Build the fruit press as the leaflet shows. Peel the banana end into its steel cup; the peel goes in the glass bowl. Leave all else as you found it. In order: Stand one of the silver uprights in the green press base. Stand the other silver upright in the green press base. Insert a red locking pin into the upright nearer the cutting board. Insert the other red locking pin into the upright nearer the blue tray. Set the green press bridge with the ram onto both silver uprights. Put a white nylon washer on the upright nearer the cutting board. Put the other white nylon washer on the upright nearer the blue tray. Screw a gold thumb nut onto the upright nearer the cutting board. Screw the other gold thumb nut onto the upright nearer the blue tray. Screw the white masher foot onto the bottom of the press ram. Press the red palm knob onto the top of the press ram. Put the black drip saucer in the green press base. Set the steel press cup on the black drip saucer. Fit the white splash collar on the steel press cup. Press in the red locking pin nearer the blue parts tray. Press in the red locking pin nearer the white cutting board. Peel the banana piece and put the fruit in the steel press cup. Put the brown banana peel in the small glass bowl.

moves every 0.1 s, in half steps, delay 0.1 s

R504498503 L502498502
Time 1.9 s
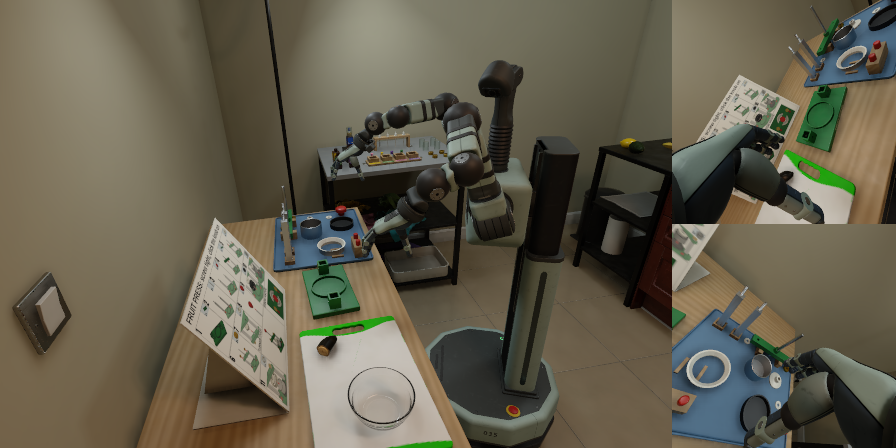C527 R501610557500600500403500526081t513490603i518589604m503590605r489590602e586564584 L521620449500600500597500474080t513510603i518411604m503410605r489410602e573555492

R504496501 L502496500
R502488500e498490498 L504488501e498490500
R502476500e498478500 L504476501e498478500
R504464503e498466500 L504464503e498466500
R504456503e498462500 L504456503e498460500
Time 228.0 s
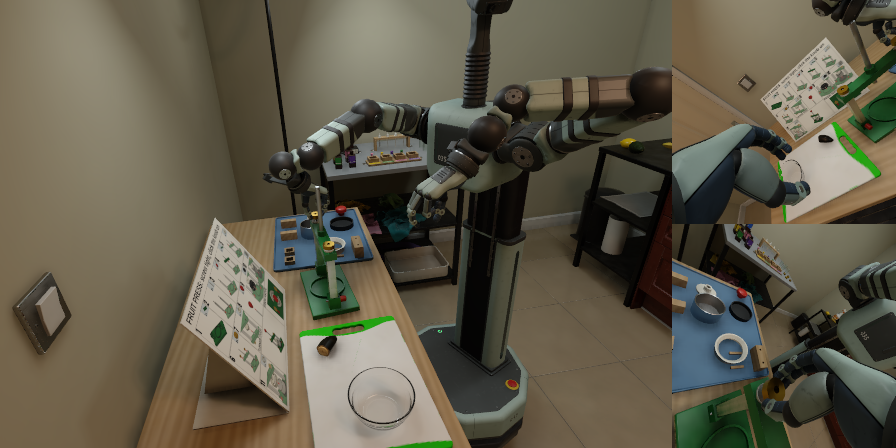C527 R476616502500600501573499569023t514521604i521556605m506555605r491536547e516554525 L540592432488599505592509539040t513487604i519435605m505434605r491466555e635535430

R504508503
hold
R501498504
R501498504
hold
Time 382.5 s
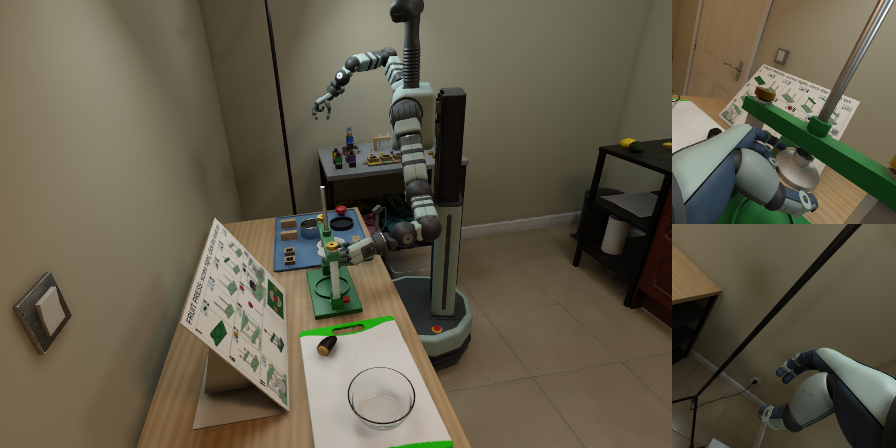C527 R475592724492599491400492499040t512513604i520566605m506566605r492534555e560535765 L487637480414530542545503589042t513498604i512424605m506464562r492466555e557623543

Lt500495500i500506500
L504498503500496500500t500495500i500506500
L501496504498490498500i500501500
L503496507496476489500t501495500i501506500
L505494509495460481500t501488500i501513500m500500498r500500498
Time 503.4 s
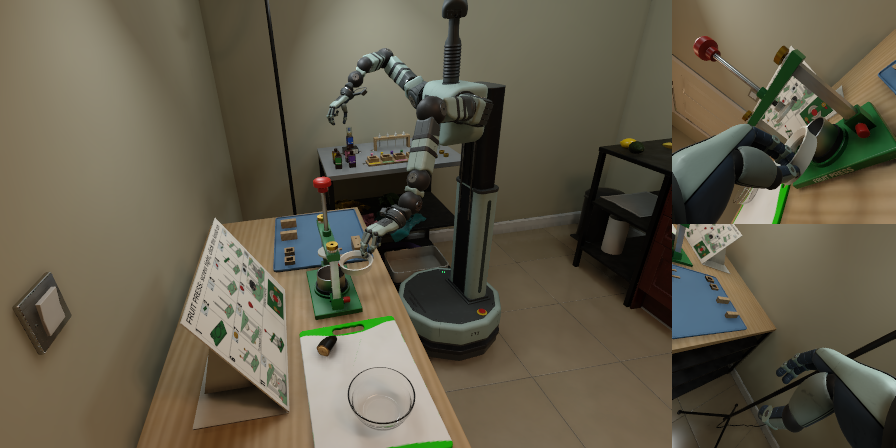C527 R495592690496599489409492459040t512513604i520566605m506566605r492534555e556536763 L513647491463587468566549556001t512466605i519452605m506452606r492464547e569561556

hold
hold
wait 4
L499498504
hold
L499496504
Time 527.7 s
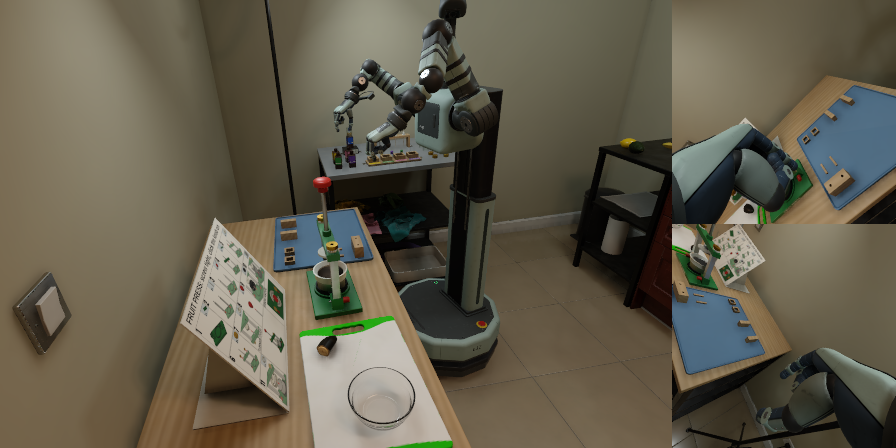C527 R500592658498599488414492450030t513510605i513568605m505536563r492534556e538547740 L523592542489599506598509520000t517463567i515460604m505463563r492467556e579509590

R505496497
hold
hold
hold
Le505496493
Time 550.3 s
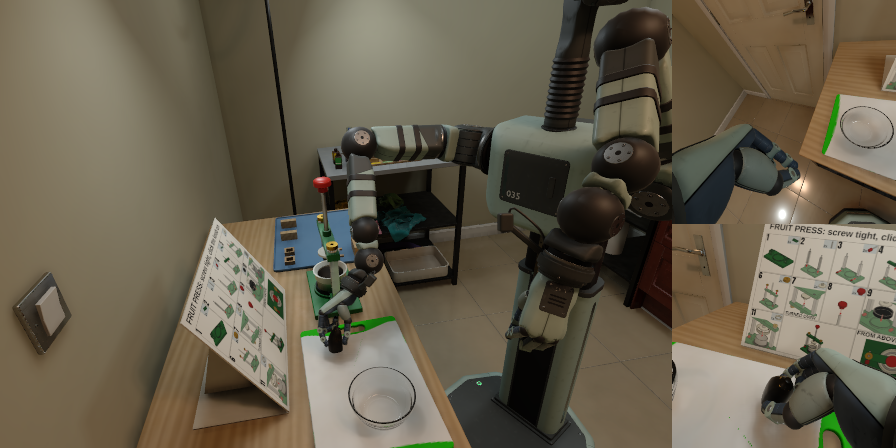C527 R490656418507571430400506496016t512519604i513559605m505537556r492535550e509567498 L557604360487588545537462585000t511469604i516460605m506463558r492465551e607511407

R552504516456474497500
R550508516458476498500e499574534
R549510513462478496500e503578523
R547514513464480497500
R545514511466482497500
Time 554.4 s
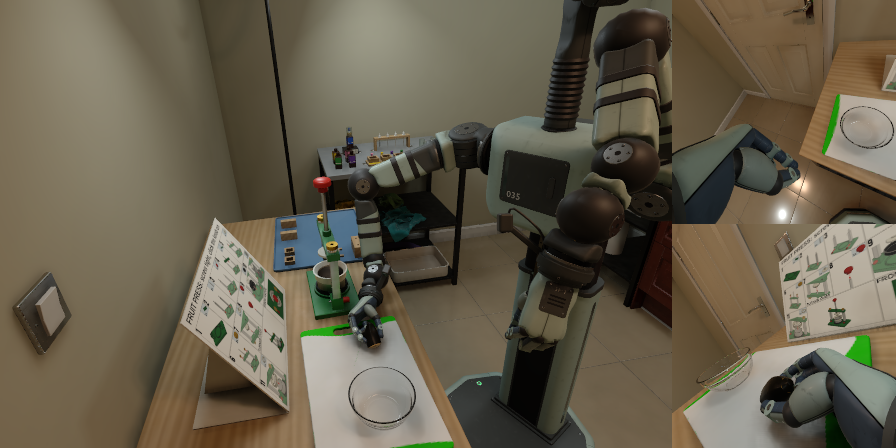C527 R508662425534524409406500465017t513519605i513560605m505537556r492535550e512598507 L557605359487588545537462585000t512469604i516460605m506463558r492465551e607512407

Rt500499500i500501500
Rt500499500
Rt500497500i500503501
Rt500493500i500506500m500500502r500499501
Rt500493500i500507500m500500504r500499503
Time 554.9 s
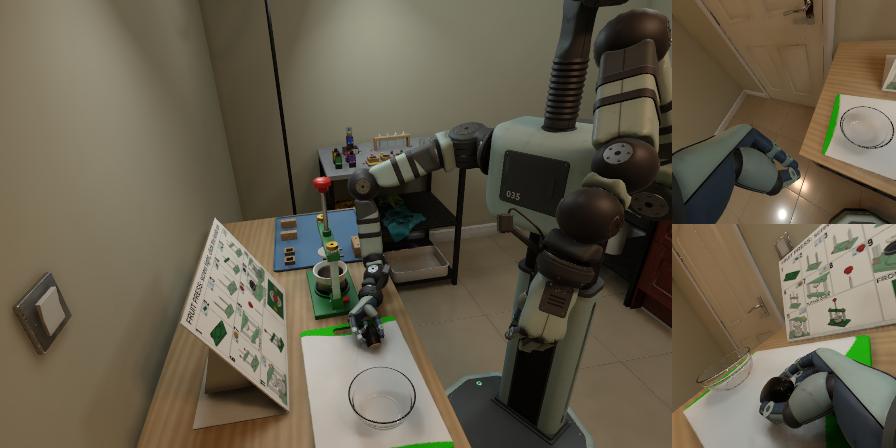C527 R508662425534524409406500465021t513516605i513562605m505537556r492535550e512598507 L557605359487588545537462585000t512469604i516460605m506463558r492465551e607512407

Ri500505500m500500505r500499504
Rm500500504r500499504
hold
hold
Rm500500501r500500501 Li500499500
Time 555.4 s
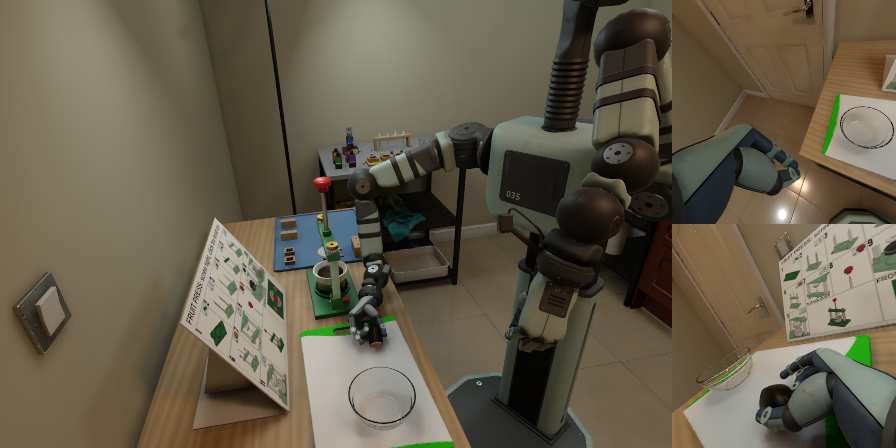C527 R508662425534524409406500465030t513510605i513568605m505537561r492534555e512598507 L557605359487588545537462585000t512469604i516460605m506463558r492465551e607512407

hold
hold
hold
R499498506
R498496512
R496496516
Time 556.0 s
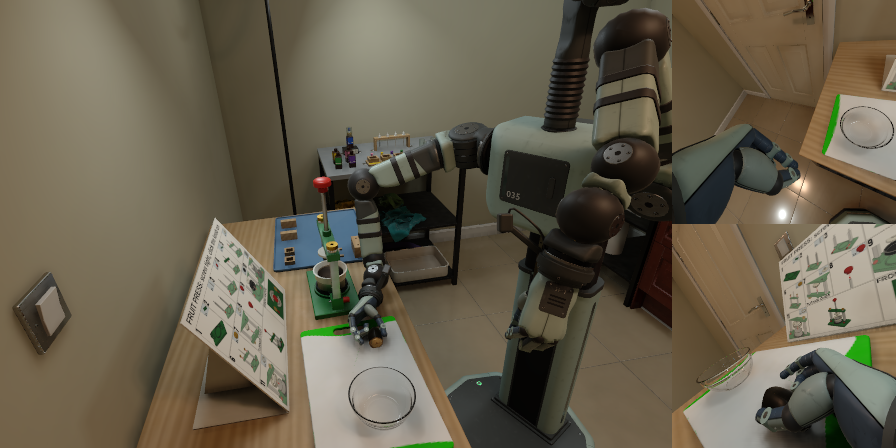C527 R507662425534524409406500465030t513510605i513568605m505537562r492534555e512597507 L557605359487588545537462585000t512469604i516460605m506463558r492465551e607512407

R495494517504500501500
R496488516514500504500
R498480514523500510500
R498474512536498514500
R498470510548498517500
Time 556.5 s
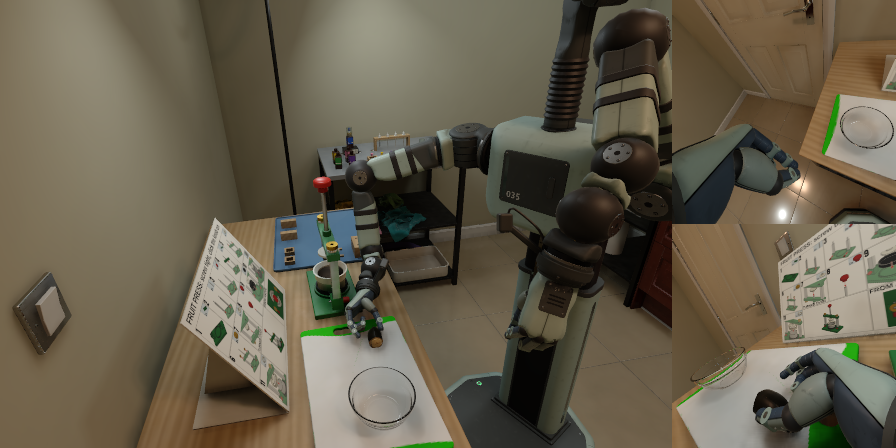C527 R506659430533536413406500465030t513510605i513568605m505537562r492534555e510586511 L557605359488588545537462585000t512469604i516460605m506463558r492465551e607512407

R501468506554500518500 Li500499500
R506472501556502519500
R507476497558502519500
R507480495558500521500
R507482493558500521500
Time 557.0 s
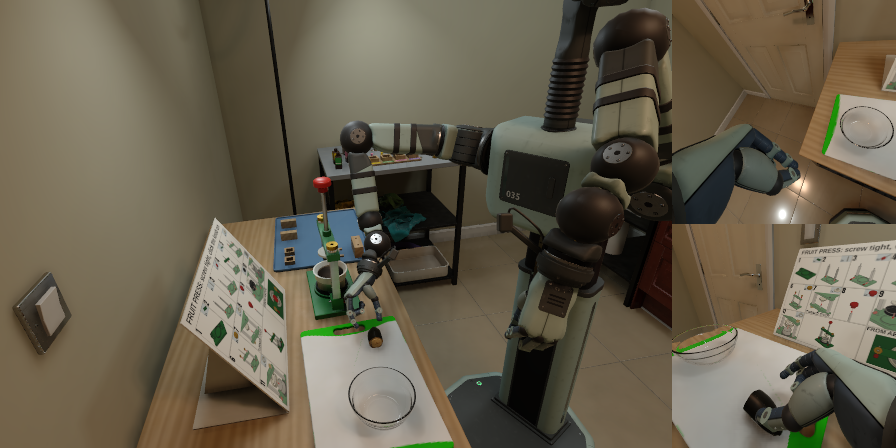C527 R506654431523577440406501466030t513510605i513568605m505537562r492534555e511556501 L557605359488588545537462585000t512469604i516460605m506463558r492465551e607512407

R507484491558502521500
R505484491552502520500 Lt501496499
R505486493544502517500
R503492496529502508500
R502498500512502504500
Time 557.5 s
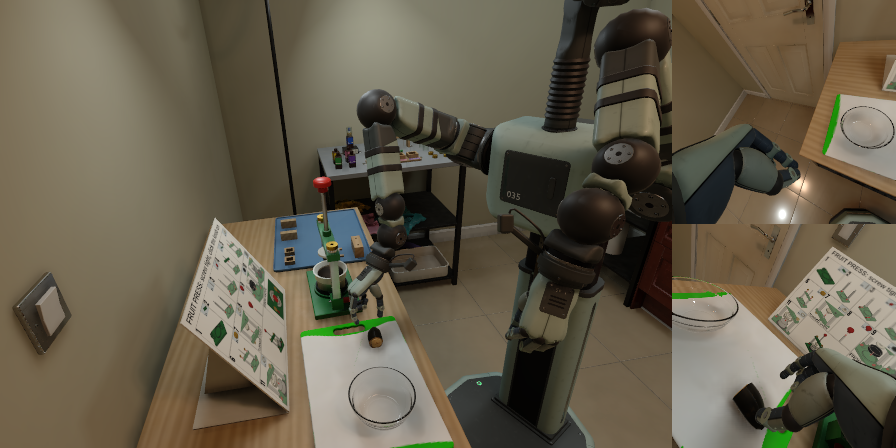C527 R507651430507597478406500467030t513510605i513568605m505537562r492534555e523540476 L557605359487588545537462585000t512469604i516460605m506463558r492465551e607512407

hold
hold
hold
hold
hold
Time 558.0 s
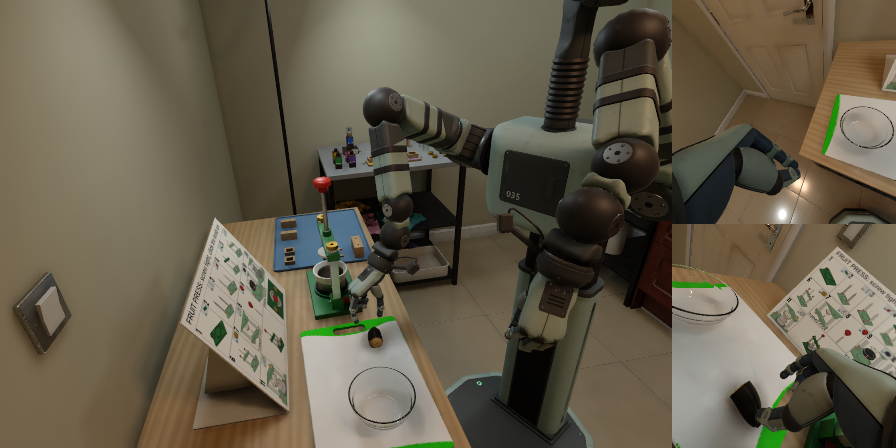C527 R506651430507598480405500467030t513510605i513568605m505537562r492534555e524541475 L557605359488588545537462585000t512469604i516460605m506463558r492465551e607511407

hold
R508510501500514500500t500501500i500499500
R516524502500528500500t500503500i500497500
R518532501500528500500t500506500i500494500m500500498r500500498 Li500499500
R514532498500522500500t500501500i500499500m500500501r501500500
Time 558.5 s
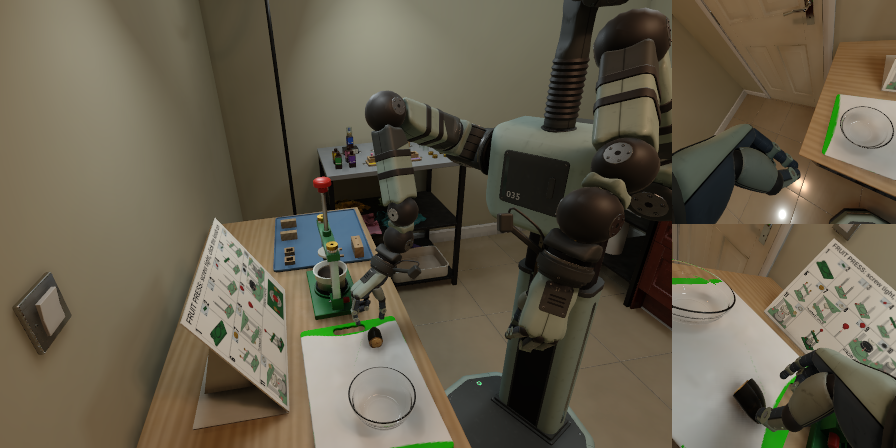C527 R508654430505598480402500479028t513511605i513566605m505537562r492534555e525545468 L557605359487588545537462585000t512469604i516460605m506463558r492465551e607512407

R508530499500514500500i500502500m500500501r500500501
R504528503m500500501r500500501
R501526504
R502524502 Li500498500
R502514500 Li500498500
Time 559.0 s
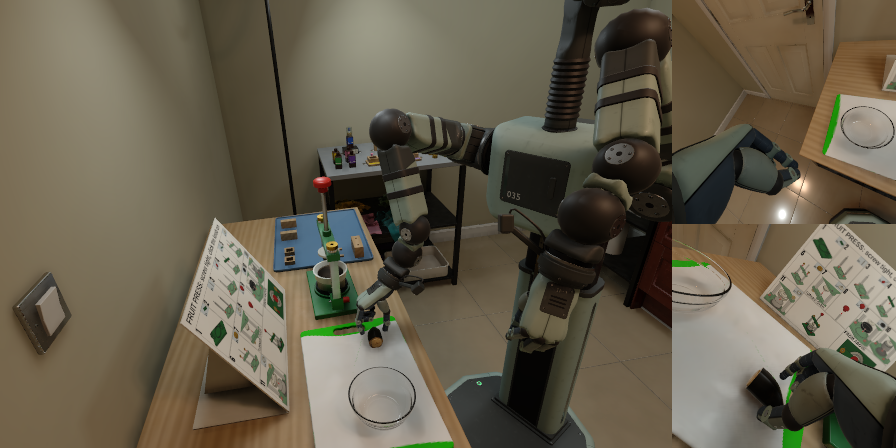C527 R510663430503598479401501487028t513512605i513567605m505537563r492534556e525552463 L557605359487588545537462585000t512469604i516460605m506463558r492465551e607511407

R502504500 Li500498500
Li500499500
Lt500497499
Rt500502500i500498500
Rt500506500i500495500
hold
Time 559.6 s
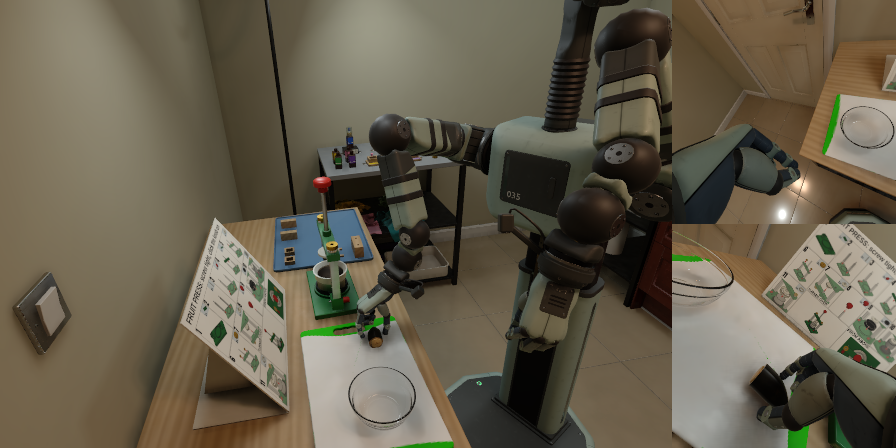C527 R510663430503598479401501487023t513515605i513564605m505537563r492534556e525553462 L557605359487588545537462585000t512469604i516460605m506463558r492465551e607511407

Rt500505500i500495500
Rt500505500i500495500
Rt500505500i500495500
Rt500505500i500495500
Rt500506500i500495500
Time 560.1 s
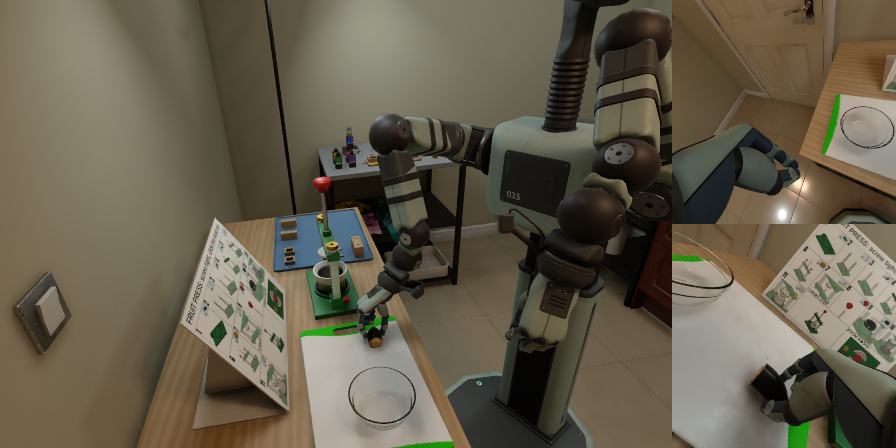C527 R510663430503598479401501487015t513520605i513559606m505536562r492534556e525553463 L557605359487588545537462585000t512469604i516460605m506463558r492465551e607511407

Rt500503499i500497499
Rt500505499i501495499m500500498r500500498
Rt500505498m500500497
Rt500507499i501493499r500500497
Rm500500497
Rt500507499m500500497r500500498
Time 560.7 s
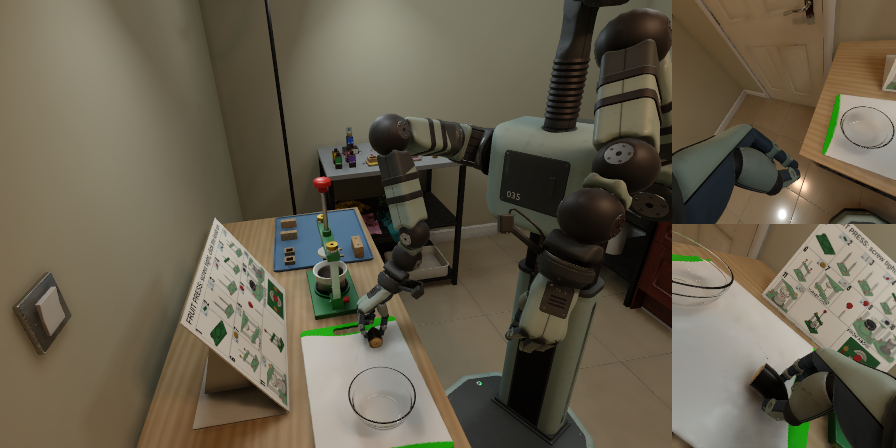C527 R510663430503598479401501487013t513521605i513558606m505537560r492534553e525553463 L557605359487588545537462585000t512469604i516460605m506463558r492465551e607512407

Rr500500498
Rt501508498m500500498
R502490502i500493498r500501498
R502482502i500492498 Li500499500
R500470500m500501499e500478514
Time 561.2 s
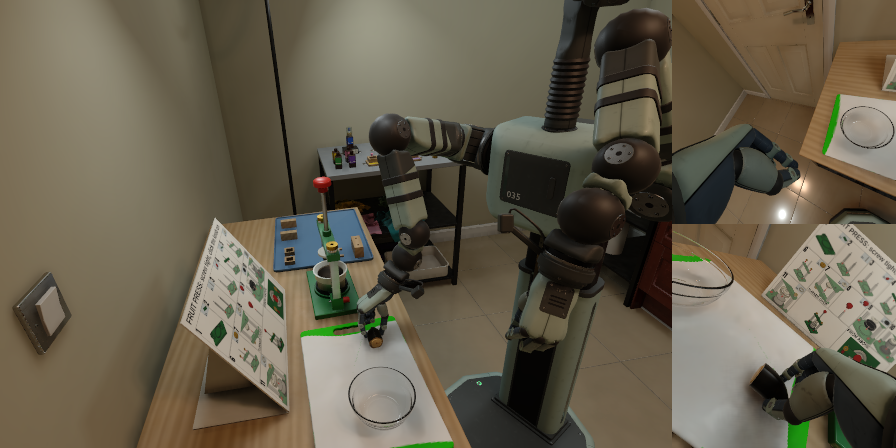C527 R510662430503598479401501487013t513522605i513558605m505537556r492534550e526551463 L557605359487588545537462585000t512469604i516460605m506463558r492465551e607511407

R500460500r500501499e501470518 L502500502502496498500
R501446494498496500500 L493508505513482494500
R502438484496490497500t501508498m500500499 L487520506526464490500
R498442457491474493500 L483528507534452487500
R495452428486458488500i502491498r500500499 L481530507537448483500
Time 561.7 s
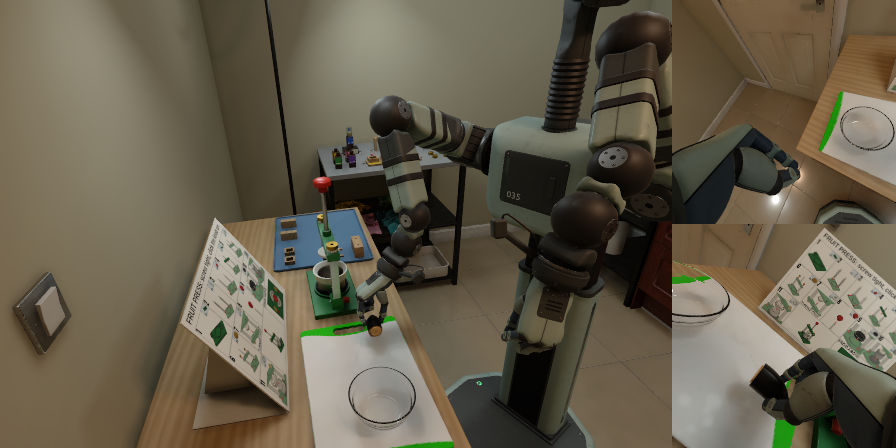C527 R510650427505597478402501482013t513522605i512558605m506537555r492536549e526540471 L555607360483583553520450584000t512469604i516460605m506463558r492465551e605514401

R491470410482446485500t500509498m500500499 L478530509537446483500
R493486402480442485500t500510498i501490498 L480530511537446483500
R491498400478440485500i501490498m500500499r500501499 L482530511537446483500
R491500398476440484500m500500499 L482530511539448484500
R493502400478440485500 L482530509537448483500
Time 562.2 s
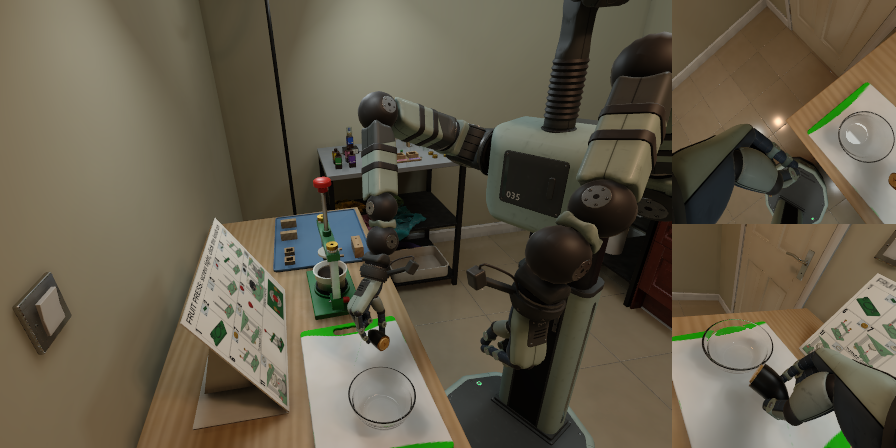C527 R508645403530591472422507438013t512522605i512557606m506537554r492536548e519548478 L548615363465566567474425561000t512469604i516460605m506463558r492465551e605521385

R495502402478442485500 L482530509537446483500
R495502412480448487500 L482528511537446483500i500499500
R497500429483458489500 L484528514539446484500
R500500460491474495500 L484528514537446485500
L484528514537446485500
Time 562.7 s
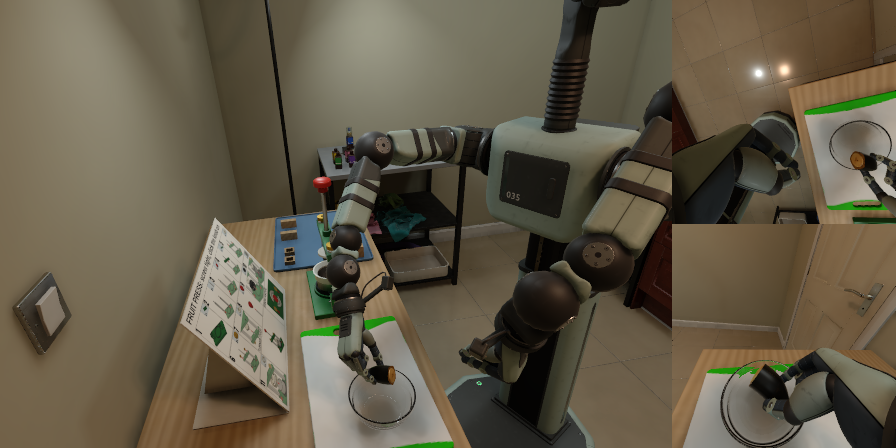C527 R507645380553582477459501409013t512522605i512557606m506537553r492537547e518568469 L542623365439549562442419507000t512469604i516460605m506463558r492465551e608533368

L481528517537448483500
L481528517539448484500
R502498502 L479528517539446484500
L477530517537446483500
L469530520533452485500e498560475
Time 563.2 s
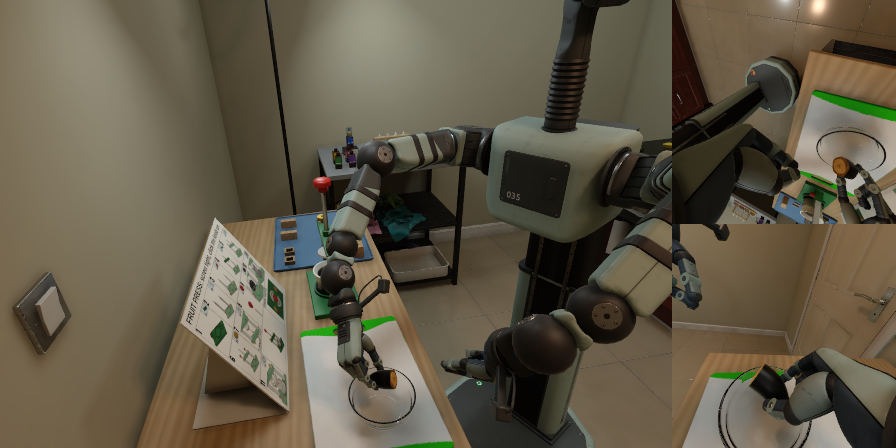C527 R508645380553582477459501409013t512522605i512557606m506537553r492537547e518568468 L536631368419541543441434452000t512469604i516460605m506463558r492465551e613548356

L460530522528460488500e486558486
L454528525517478494500
L456522524506492499500
L471512518500498500500
L491504509i500499500
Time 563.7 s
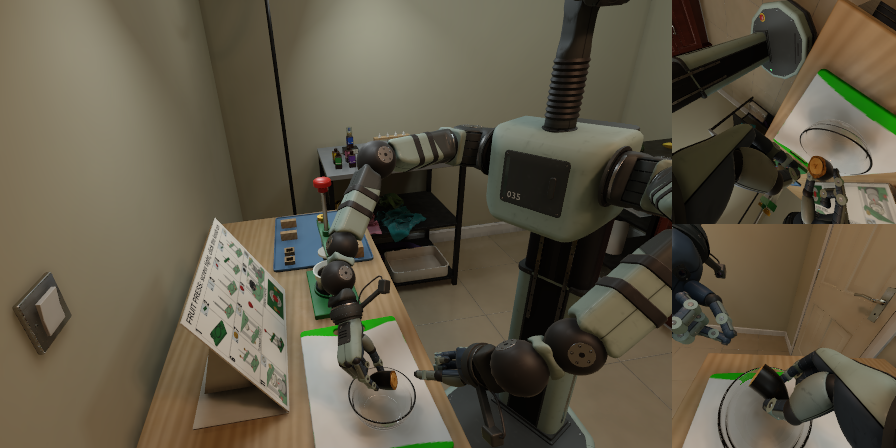C527 R507645380553582477459501409013t512522605i512557606m506537553r492537547e518568468 L525638372415540533449445434000t512469604i516460605m506463558r492465551e608558355

hold
hold
hold
hold
R499500504 L500498502
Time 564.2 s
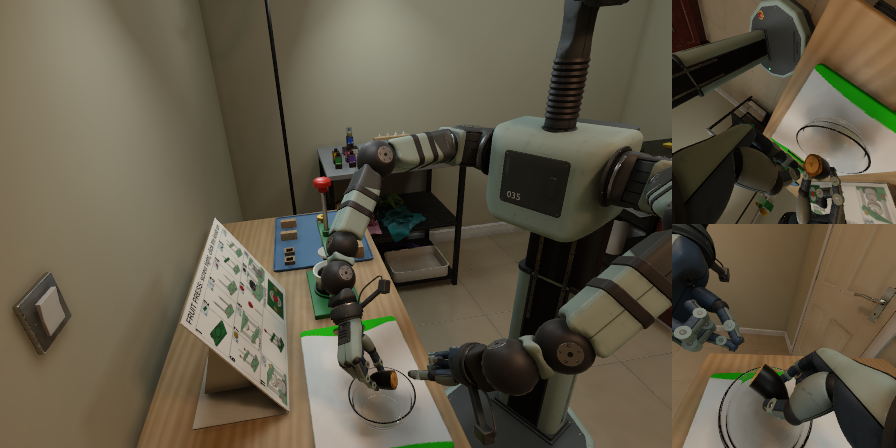C527 R508645380553582477459501409013t512522605i512557606m506537553r492537547e518568468 L525638373414540533449445434000t512469604i516460605m506463558r492465551e608558355

hold
R501498504 L499498504
hold
hold
hold
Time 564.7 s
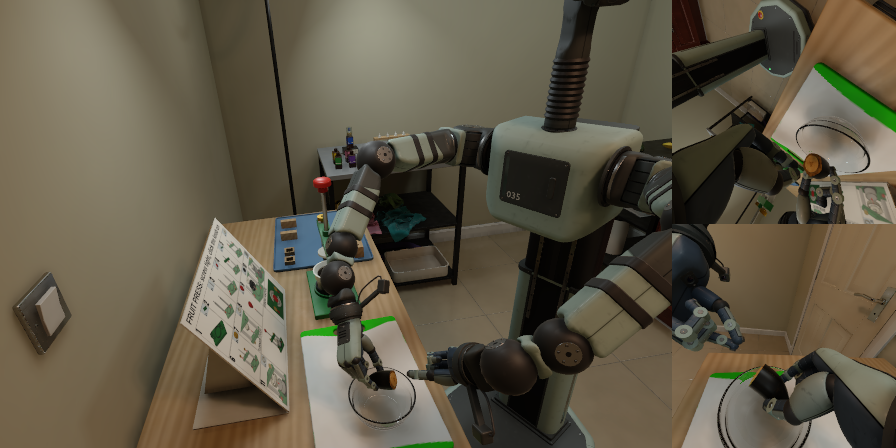C527 R507645380553582477459501409013t512522605i512557606m506537553r492537547e518568469 L525638373414540533449445434000t512469604i516460605m506463558r492465551e608559355

L495510507502500502500
L486522512505498507500i500499500
L481526515505498507500
L481522515503498507500
L484514514
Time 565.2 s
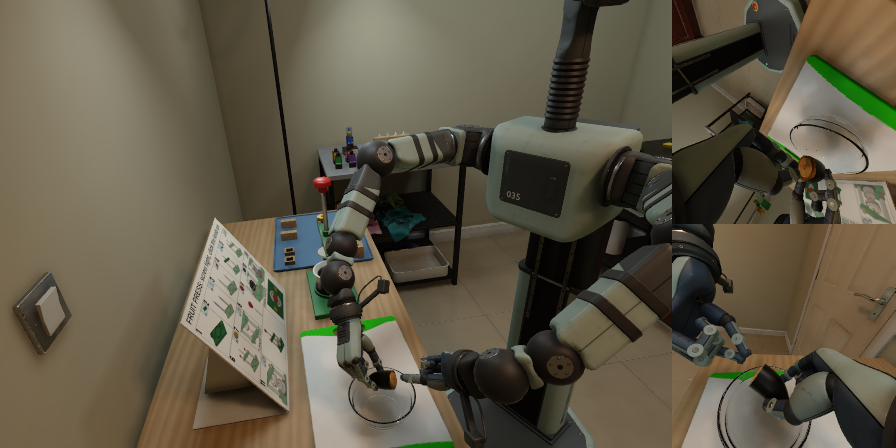C527 R507645380553582477459501409013t512522605i512557606m506537553r492537547e518568469 L521642375412536533452445432000t512469604i516460605m506463558r492465551e605565355

L486508510
L491502507
hold
hold
hold
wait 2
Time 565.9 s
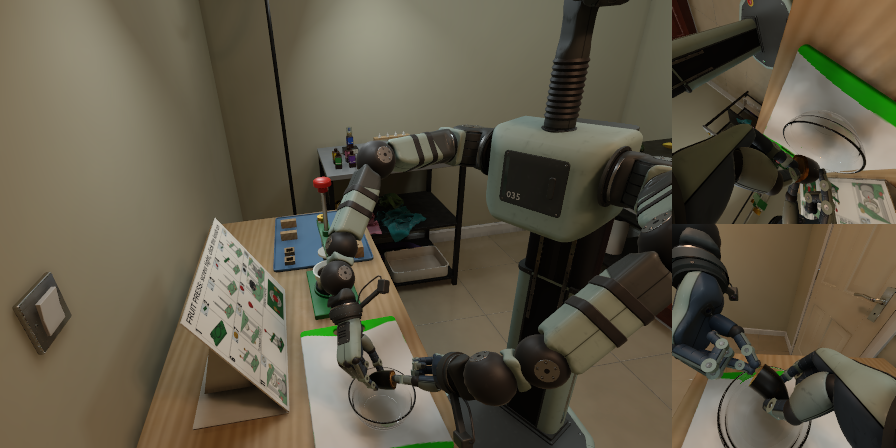C527 R507645380553582477459501409013t512522605i512557606m506537553r492537547e518568469 L519644376412535532453445431000t512469604i516460605m506463558r492465551e604567356

hold
L503500505502500500500
L505500507502498500500i500499500
L505502507
L501500506
L499502506
L497500506
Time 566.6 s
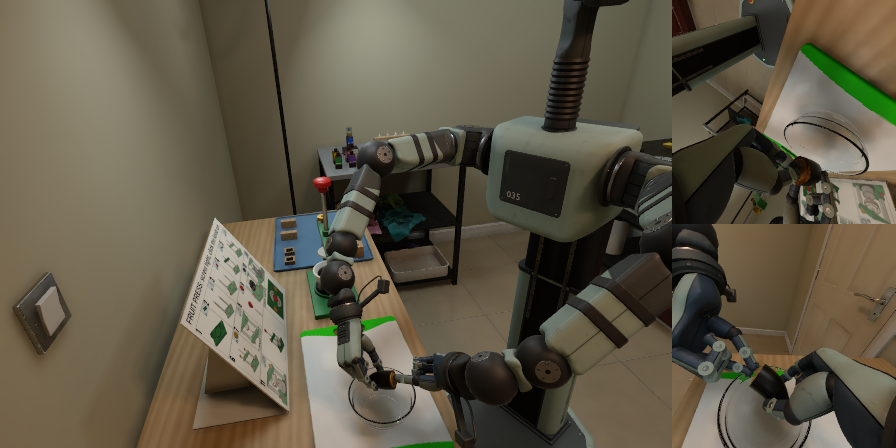C527 R507645380553582477459501409013t512522605i512557606m506537553r492537547e518568469 L519644377412535532453445431000t512469604i516460605m506463558r492465551e604567356

hold
Lt501495499i500503498
hold
Li500503498
Lt501494499
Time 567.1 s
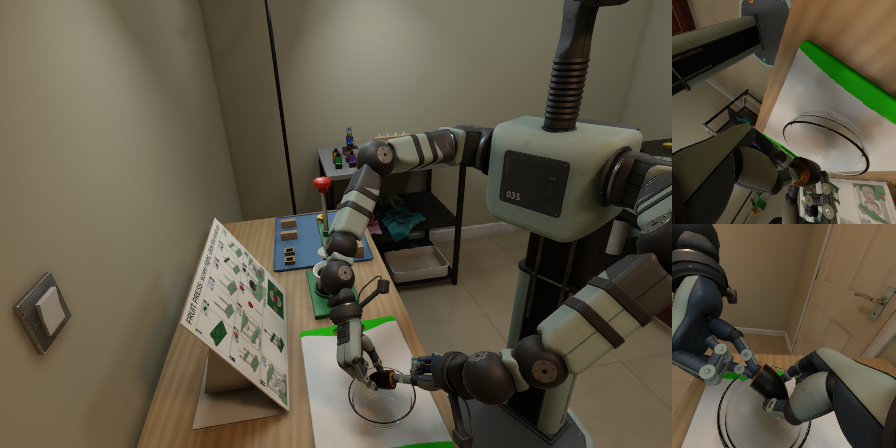C527 R507645380553582477459501409013t512522605i512557606m506537553r492537547e518568469 L518645377412535532453445431000t511469604i516462604m506463558r492465551e604567356

Lt502493499i500503499
hold
hold
Lt502493498i500504498
hold
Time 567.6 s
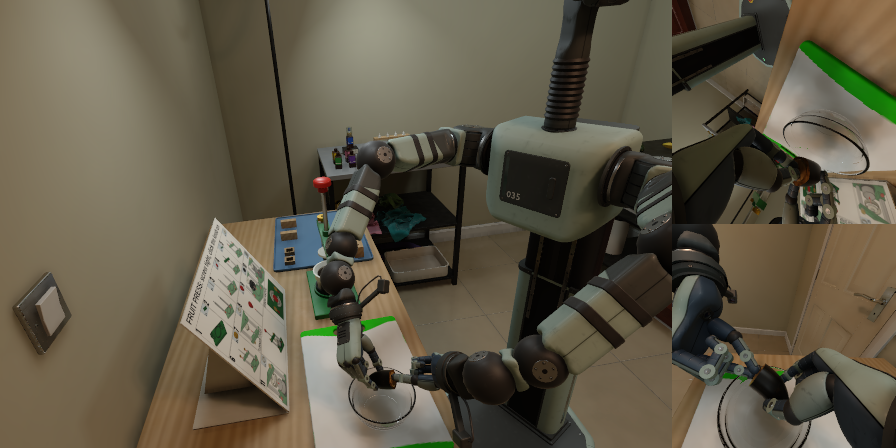C527 R507645380553582477459501409013t512522605i512557606m506537553r492537547e518568469 L518644377412535532453445431000t511468605i515460604m506463558r492465551e604567356

Li500506498
hold
L498500502
L496500501498500498500
hold
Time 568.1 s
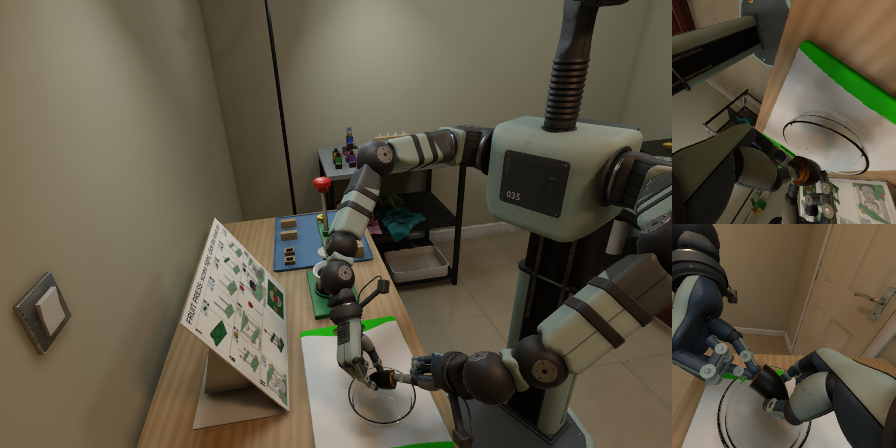C527 R507645380553582477459501409013t512522605i512557606m506537553r492537547e518568469 L518645377412535532453445431000t511467604i514460605m506463558r492465551e603568357

hold
hold
L501498504
hold
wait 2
Lt502495499i501504498
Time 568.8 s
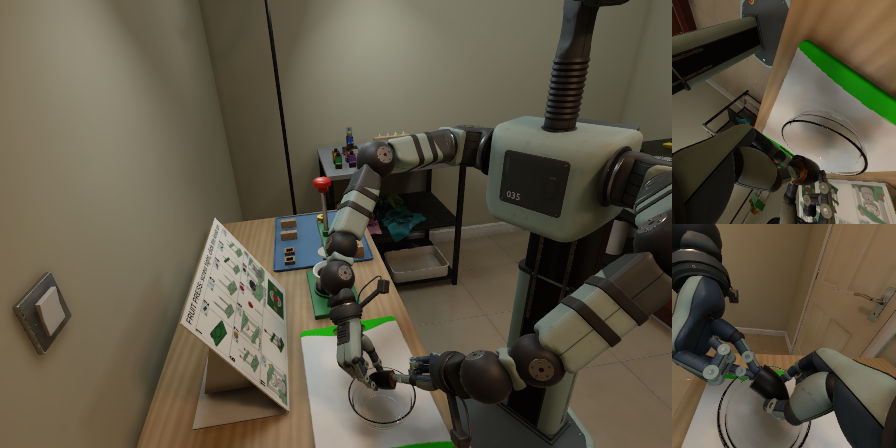C527 R507645380553582477459501409013t511522605i512557606m506537553r492537547e518568469 L518645377412536532453445431000t511467604i515460604m506463558r492465551e603567357

L500498500t502500499i500498500m500500502r500501502
Lt502504500i499490501m500500504r500501504
L500496502t502505500i499489501m500500505
L500496502t501505500i498489500
Lt500505500i498491500r500500501
Li498492501
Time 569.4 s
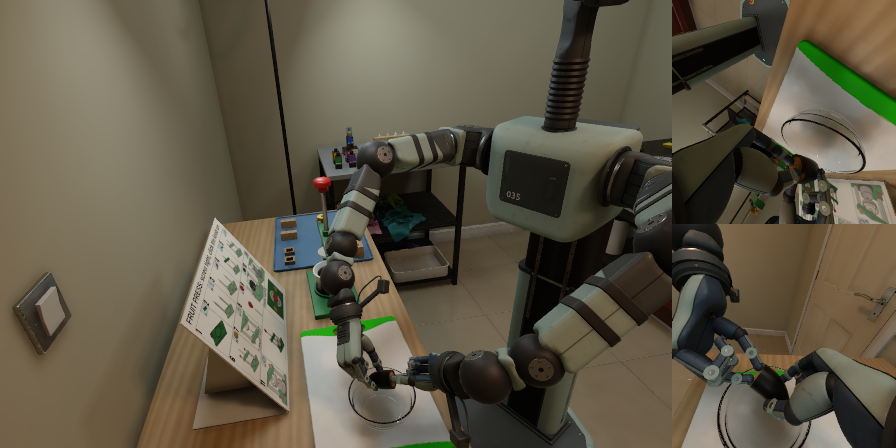C527 R507645380553582477459501409013t511522605i512558606m506537553r492537547e518568469 L517644377412536532453445431002t513471603i513449604m506463563r492466555e603567357

Lt500505501
Lt500499500i500498500m500500499
Lt500498500i500501500m500500497r500500498
hold
Li500501500m500500497r500500497
